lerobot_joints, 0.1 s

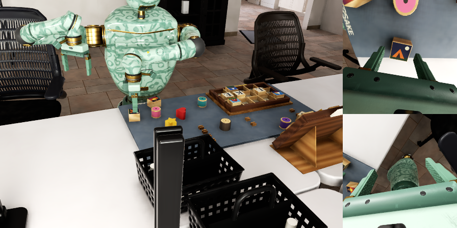R joints 123 74 -77 133 -119 135 -137, 397 -304 195, 1 -1 -100, -51 -86 0, 110. L joints 114 0 -96 77 130 -104 20, 538 -63 78, -1 0 -100, 100 -1 -1, 66. Torso joints 143. Base. Camera 1687 -102 681, -86 15 -49, 16 99 3
{"right_j1.pos": 123.4, "right_j2.pos": 73.8, "right_j3.pos": -77.2, "right_j4.pos": 133.2, "right_j5.pos": -119.3, "right_j6.pos": 135.1, "right_j7.pos": -136.8, "right_grip.pos": 100, "left_j1.pos": 114.4, "left_j2.pos": -0.4, "left_j3.pos": -95.5, "left_j4.pos": 77.4, "left_j5.pos": 129.5, "left_j6.pos": -104.0, "left_j7.pos": 19.6, "left_grip.pos": 60, "t1.pos": 143.1, "forward.pos": 0.0, "left.pos": 0.0, "turn_left.pos": 0.0}

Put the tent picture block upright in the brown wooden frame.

{"right_j1.pos": 123.4, "right_j2.pos": 73.8, "right_j3.pos": -77.1, "right_j4.pos": 133.2, "right_j5.pos": -119.2, "right_j6.pos": 135.0, "right_j7.pos": -136.8, "right_grip.pos": 100, "left_j1.pos": 114.2, "left_j2.pos": -0.7, "left_j3.pos": -95.3, "left_j4.pos": 76.9, "left_j5.pos": 129.0, "left_j6.pos": -103.6, "left_j7.pos": 19.4, "left_grip.pos": 60, "t1.pos": 143.1, "forward.pos": 0.0, "left.pos": 0.0, "turn_left.pos": 0.0}
